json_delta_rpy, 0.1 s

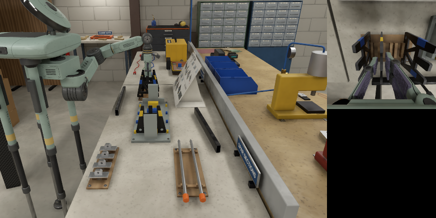R 536 460 144, 0 0 -100, 18 -98 0, 19. Base. Camera 926 -1203 643, -15 90 -41, 99 16 -1

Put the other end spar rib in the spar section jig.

{"arm": {"grip": 0.00}}
